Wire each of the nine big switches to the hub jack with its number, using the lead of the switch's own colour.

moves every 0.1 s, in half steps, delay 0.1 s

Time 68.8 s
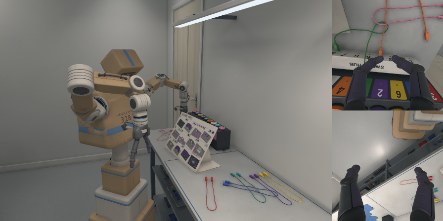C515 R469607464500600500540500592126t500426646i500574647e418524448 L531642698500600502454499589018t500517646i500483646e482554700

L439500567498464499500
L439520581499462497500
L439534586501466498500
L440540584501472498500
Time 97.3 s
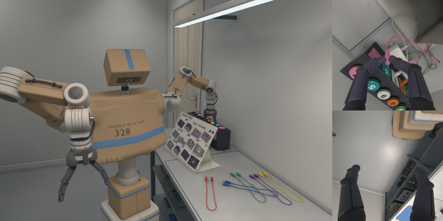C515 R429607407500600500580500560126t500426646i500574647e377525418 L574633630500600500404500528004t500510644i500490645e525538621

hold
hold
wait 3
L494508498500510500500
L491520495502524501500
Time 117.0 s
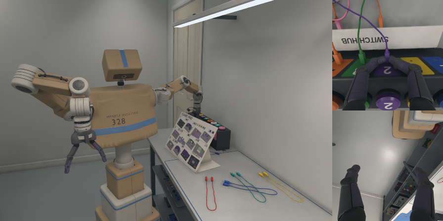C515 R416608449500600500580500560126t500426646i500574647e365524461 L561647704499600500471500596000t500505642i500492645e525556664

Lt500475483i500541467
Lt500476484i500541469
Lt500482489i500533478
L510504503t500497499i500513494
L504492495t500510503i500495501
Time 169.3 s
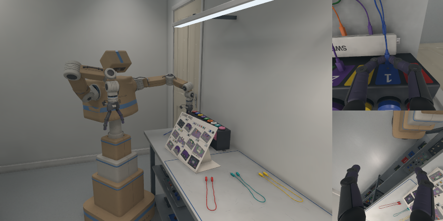C515 R416608575500600500556500583126t500426646i500574647e363524569 L547649732500600500472500596004t500509644i500489645e505560759

L508496502
L510496503
L511496504
L513498506
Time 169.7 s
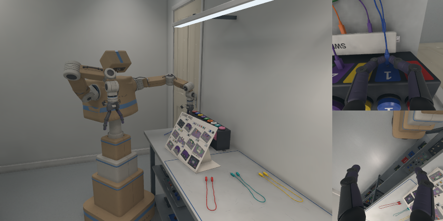C515 R416608575500600500556500583126t500426646i500574647e363524569 L549649732499600500472500596004t500509644i500489645e505560757

L513498506
L515498505t500469479i500547461
L519498506
L522498509t500468478i500546462
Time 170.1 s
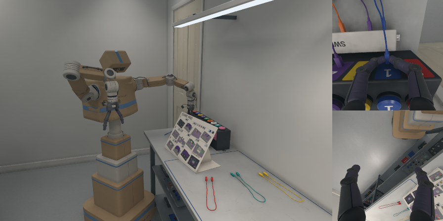C515 R415608574500600500556500583126t500426646i500574647e363524569 L550648732499600500472500596004t500510644i500489645e506560755

L520500509
L521498507
hold
L497500501501500498500
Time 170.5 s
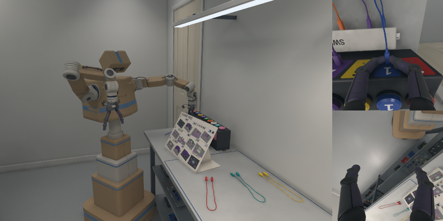C515 R415608574500600500556500583126t500426646i500574647e363524569 L552648733498600500472499596004t500510644i500489645e506561753

hold
hold
hold
hold
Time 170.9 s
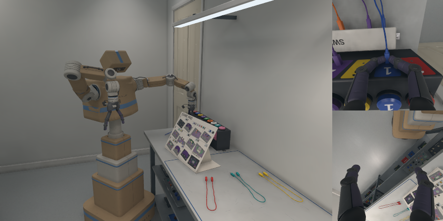C515 R416608575500600500556500583126t500426646i500574647e363524569 L551648733498600500472499596004t500509644i500489645e506560754

hold
L499498502499500497500t500482491i500528485
L497496501t500501500i500501500
L496486501t500502500i500498500
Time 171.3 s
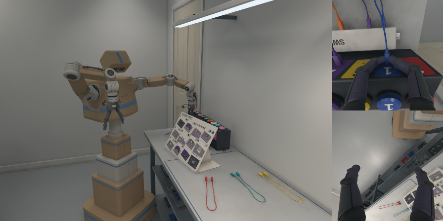C515 R416608575500600500556500583126t500426646i500574647e363524569 L551648733499600500472500596004t500510644i500489645e506560755

L496472501500498500500t500502500i500498500
L496460499500492500500
L496456499500484500500t500503500i500497500
L494456500500472500500t500504501i500497501
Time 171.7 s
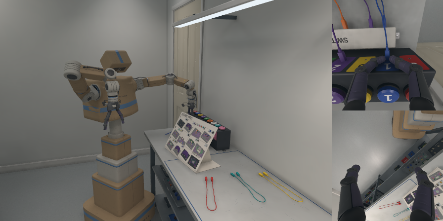C515 R416608575500600500556500583126t500426646i500574647e363524569 L552644733500600500470500595008t500512644i500487646e505558756

L494456498501460498500i500497501
L496454499501450498500t500503502e496474492
L496454499501450498500t500502501e495468488
L496460499500462500500i500499500e495474488
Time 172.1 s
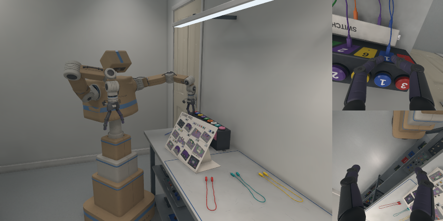C515 R416607575500600500556500583126t500426646i500574647e363524569 L551634732501600500444501583015t500516645i500484646e504553757

L496468501500476500500
L496482501
hold
L496498501500500500500
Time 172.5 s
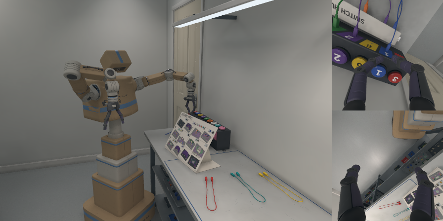C515 R416608575500600500556500583126t500426646i500574647e363524569 L551628732501600500429501570017t500517646i500483646e503549756

hold
hold
B503497499
B509493498
B515489498
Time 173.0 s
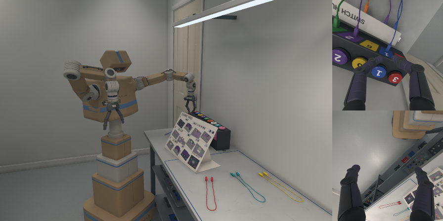C515 R416607574500600500556500583126t500426646i500574647e363524568 L551628731501600500429501570017t500517646i500483646e504549756

L500496494 B520484497
B525480495
B531476494
B535473493
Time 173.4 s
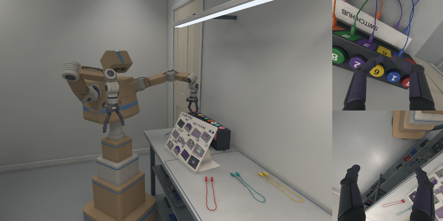C515 R419608562500600500557500582126t500426646i500574647e365524558 L556628717501600500430501571017t500517646i500483646e508549743

B539470492
B540469492
B542467492
B542467492
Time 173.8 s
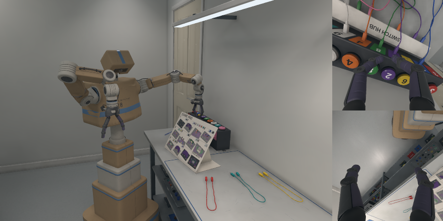C515 R423608540500600500559500581126t500426646i500574647e369524539 L564628692501600500431501573017t500517646i500483646e516549721

B543466492
B542468492
B541469492
B536472493
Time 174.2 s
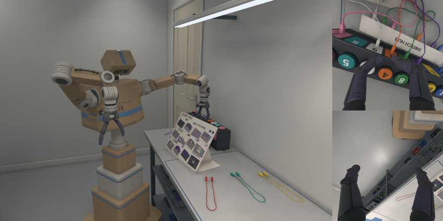C515 R426608514500600500561500579126t500426646i500574647e373524512 L572628662501600500433501575017t500517646i500483646e525549690

B533474494
B528478495
B523482496
B518486497
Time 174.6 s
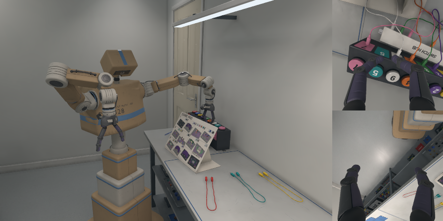C515 R428608500500600500562500578126t500426646i500574647e374524500 L576628646501600500435501576017t500517646i500483646e529549676

B512491498
B505496499
B503498499
B506496499
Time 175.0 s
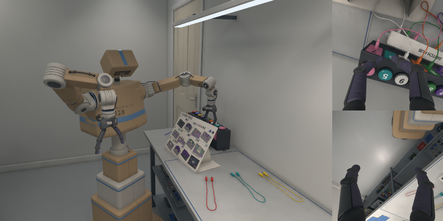C515 R429608494500600500563500578126t500426646i500574647e375524493 L577628639501600500435501576017t500517646i500483646e531549668

B512493498
B518489497
B523485496
B528482495
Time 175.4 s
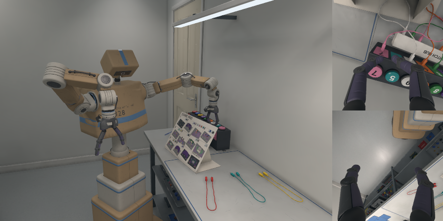C515 R431608486500600500563500577126t500426646i500574647e378524485 L581628630501600500436501577017t500517646i500483646e535549657

B532479494
B536477493
B539476493
B541474492
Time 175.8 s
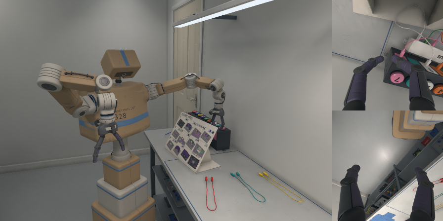C515 R434608471500600500565500576126t500426646i500574647e380524473 L586628612501600500437501578017t500517646i500483646e540549644

B543472492
B544472492
B542473492
B542473492
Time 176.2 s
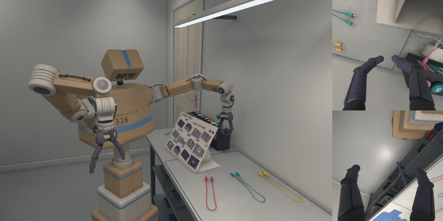C515 R437608449500600500567500575126t500426646i500574647e383524453 L593628586501600500439501579017t500517646i500483646e548549620

B539475493
B537477494
B535478494
B530481494
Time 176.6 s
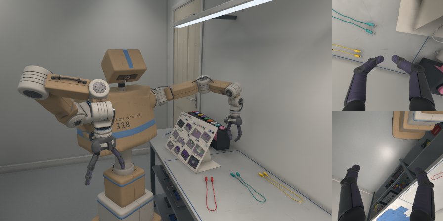C515 R440608429500600500568500573126t500426646i500574647e386524434 L599628563501600500441501580017t500517646i500483646e554549597

B526484495
B521487496
L496498505 B515490497
B509494499
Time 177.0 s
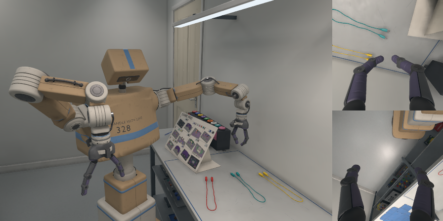C515 R442608416500600500569500572126t500426646i500574647e388524421 L602628548501600500442501581017t500517646i500483646e559549582

hold
hold
hold
hold
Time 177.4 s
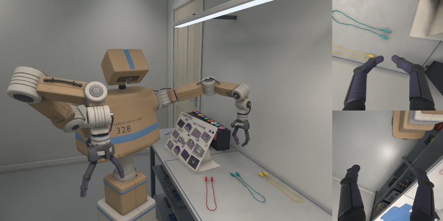C515 R442607415500600500569500572126t500426646i500574647e388524418 L602628547501600500442501581017t500517646i500483646e560549579

hold
hold
hold
hold
L495514496500492500500
